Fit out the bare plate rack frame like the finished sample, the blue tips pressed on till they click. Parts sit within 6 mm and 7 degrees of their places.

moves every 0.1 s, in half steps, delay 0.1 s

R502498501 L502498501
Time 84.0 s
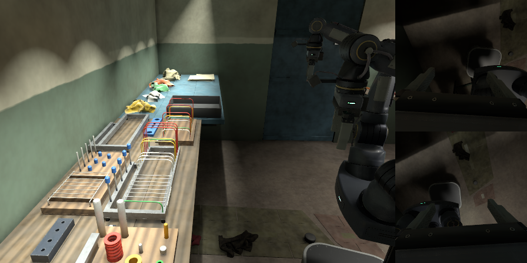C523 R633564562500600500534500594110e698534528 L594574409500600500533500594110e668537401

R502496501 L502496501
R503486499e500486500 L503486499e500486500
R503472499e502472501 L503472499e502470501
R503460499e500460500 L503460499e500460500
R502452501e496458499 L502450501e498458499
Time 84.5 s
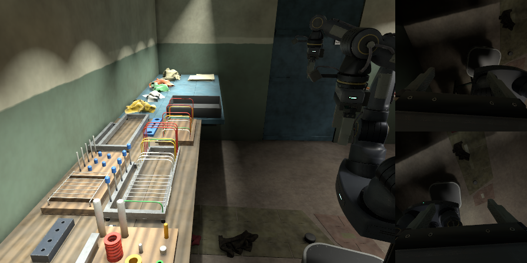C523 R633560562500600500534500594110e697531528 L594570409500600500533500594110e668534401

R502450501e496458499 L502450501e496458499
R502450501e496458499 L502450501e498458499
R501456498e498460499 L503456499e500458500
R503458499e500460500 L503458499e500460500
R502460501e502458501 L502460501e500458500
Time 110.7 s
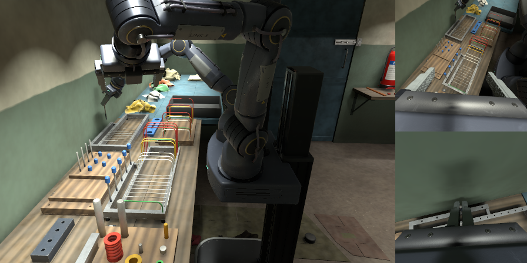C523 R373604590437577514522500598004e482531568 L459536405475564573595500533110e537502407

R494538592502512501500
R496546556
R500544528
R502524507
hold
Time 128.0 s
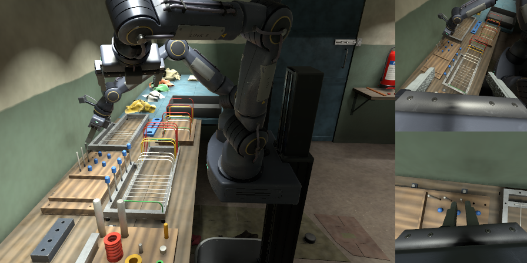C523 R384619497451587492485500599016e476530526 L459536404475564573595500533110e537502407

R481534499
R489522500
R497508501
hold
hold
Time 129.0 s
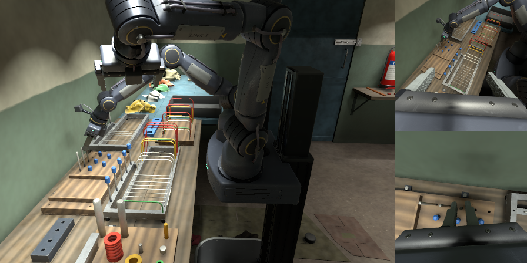C523 R380626497451587492484500599005e472534525 L459536404475564573595500533110e537502407

hold
R501494503
R501474503
R502448505
R502422518499502502500
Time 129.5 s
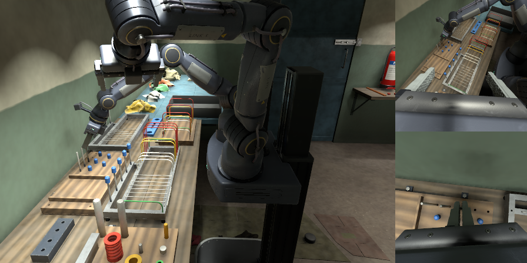C523 R380621497451587492484500599004e474532526 L459536404475564573595500532110e537502407

R498412540500506500500
R493432570500508500500
R490458596500512500500
R489482609500512500500
R489490611500514500500
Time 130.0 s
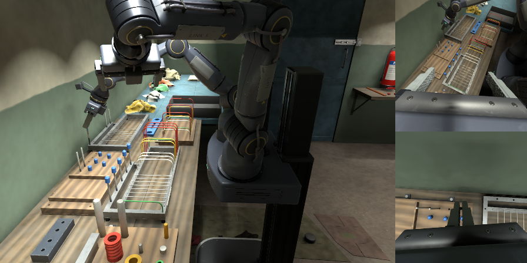C523 R378606516450587496492500600004e478526537 L459536405475564573595500532110e537502407

R488496613500514500500
R489496611502514501500
R491498612502514501500
R491498612499512502500
R489500611499512502500
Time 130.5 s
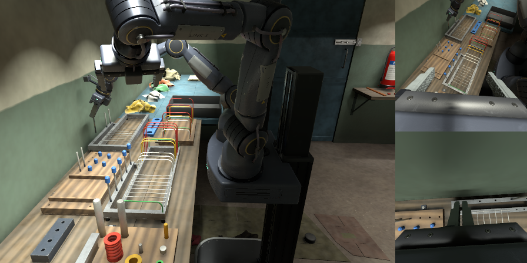C523 R374605546450587502505500600004e477528549 L459536404475564573595500533110e537502407

R488502613500514500500
R490516603500512500500
R492530595500512500500
R495540560
R499542532502504501500
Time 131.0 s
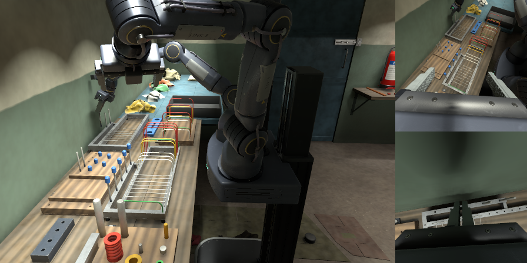C523 R371611572451587507515500599004e474536559 L459536405475564573595500533110e537502407

R500526511
hold
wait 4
R503498499
hold
R503498499
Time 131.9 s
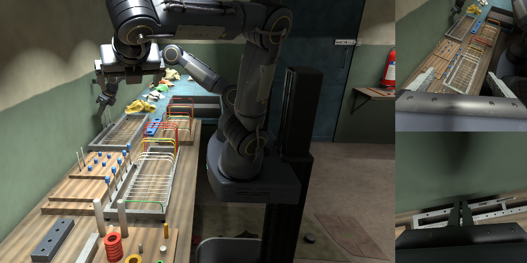C523 R371615573451586508516500599004e473537559 L459536405475564573595500533110e537502407

hold
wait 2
R502504501
R502508501498500499500
R502510501
R502508501
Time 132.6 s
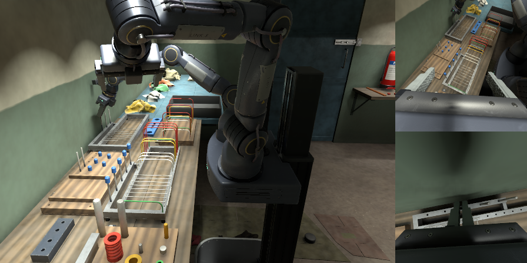C523 R371617573451587508516500599004e473538560 L459536405475564573595500533110e537502407

R502510501
R502510501
R503510499
R503510499
R503510499
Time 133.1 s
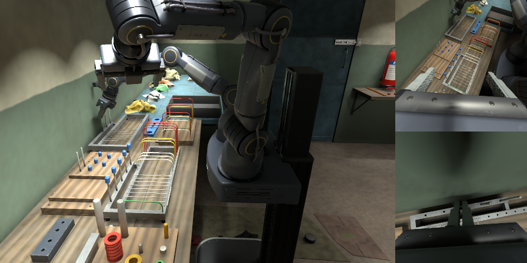C523 R371620573451587508516500599004e472539560 L459536405475564573595500533110e537502407

R502510501
R502510501
R502508501
R503508499
hold
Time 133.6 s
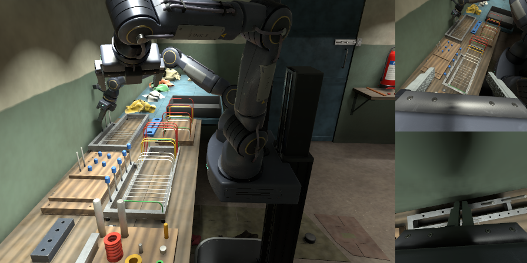C523 R371623573451587508516500599004e471541560 L459536405475564573595500533110e537502407

hold
R502498501500500500512
hold
hold
hold
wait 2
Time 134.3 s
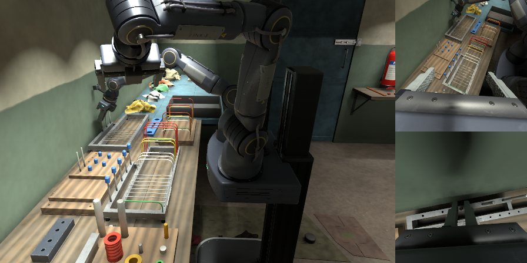C523 R371623573451587508516500599016e471541560 L459536405475564573595500533110e537502407

hold
R502480501
R502456501
R503430493
R506414485499498502500
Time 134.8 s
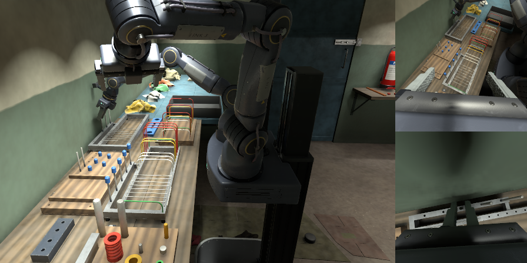C523 R371617573451587508516500599016e473537559 L459536405475564573595500532110e537502407

R510424461500494500500e521466491
R514450428500492500500
R516484406500490500500
R517504396500488500500
R519514396500488500500
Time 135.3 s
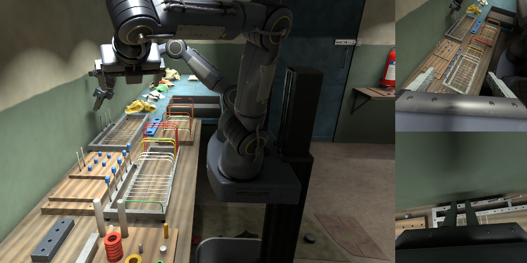C523 R374604556450587505509500600016e478528552 L459536405475564573595500533110e537502407

R520518394500486500500
R519520396500486500500
R519520398500488500500
R519518398500488500500
R519518396500486500500
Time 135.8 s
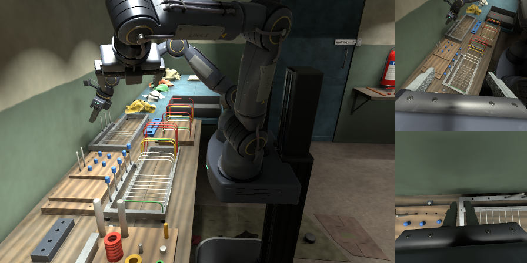C523 R378609527450587499497500600016e478526540 L459536405475564573595500532110e537502407

R519518396500488500500
R519518396497488501500
R520518401498488499500
R519518403500488500500
R516516416500490500500
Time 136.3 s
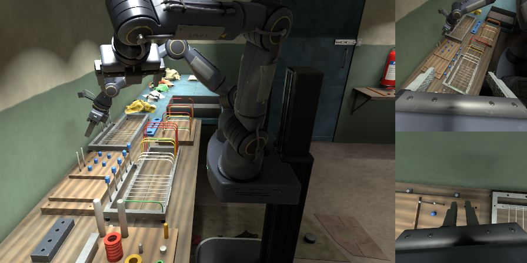C523 R383614499451587493486500599016e477528526 L459536404475564573595500533110e537502407

R512510438500492500500
R508504467
R503500491499498502500
hold
hold
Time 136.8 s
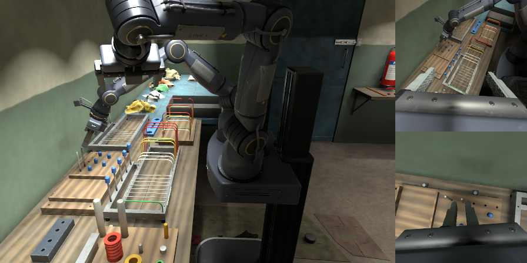C523 R385617487451586491481500598016e477529522 L459536404475564573595500533110e537502407

hold
hold
hold
R502498505
hold
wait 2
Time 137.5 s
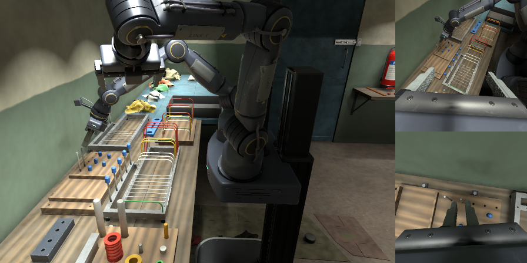C523 R385617488450586490481500598016e477529522 L459536404475564573595500533110e537502407

R492516499
R482532497
R479540499
R481534499
R489520500
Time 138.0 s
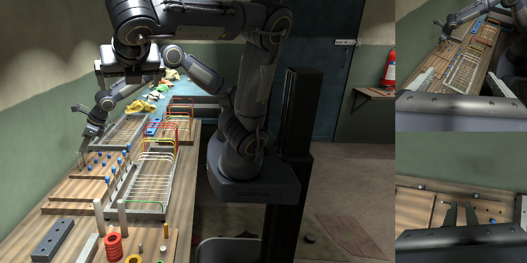C523 R381624487451586491481500598016e473534521 L458536404475564573595500533110e537502407

R497510501
R500500500500500500500
hold
hold
R503500503498500499484
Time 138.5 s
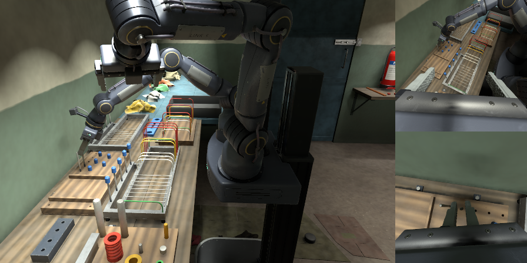C523 R380626487451586491481500598016e472537520 L459536404475564573595500533110e537502407

hold
R503498503500500500500
hold
R502498501
hold
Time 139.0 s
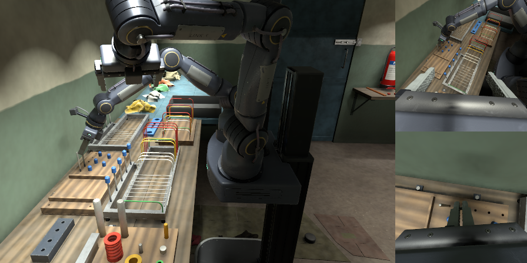C523 R380626487451587490481500598004e472537520 L459536404475564573595500533110e537502407

R502494501
R502472501
R501446503
R502418511
R499406525500502500500
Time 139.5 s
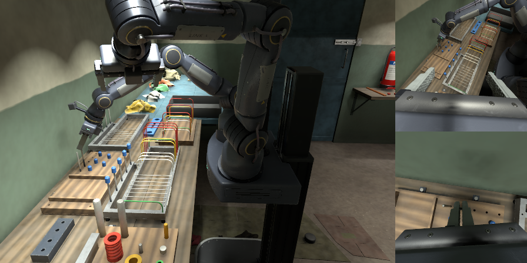C523 R380615488451587490481500598004e474532522 L459536404475564573595500532110e537502407

R494420555500506500500
R491446586500510500500
R489472605500512500500
R487488610500514500500
R486496612500514500500
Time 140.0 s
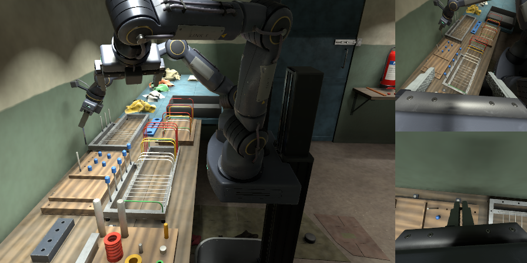C523 R377603507450587494488500599004e477527531 L459536405475564573595500532110e537502407

R489498611500514500500
R489496611500514500500
R488498613500514500500
R489500611499514502500
R488506613501512503500
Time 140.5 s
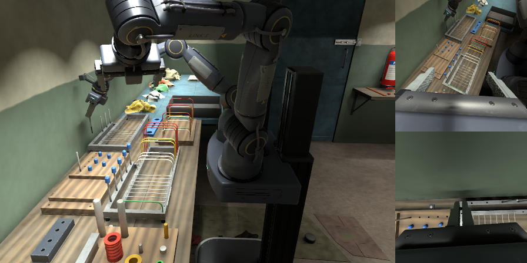C523 R373603540450587501503500600004e477528546 L459536404475564573595500533110e537502407

R488526600500512500500
R490548584500510500500
R495554554500506500500
R500546523
R502526505
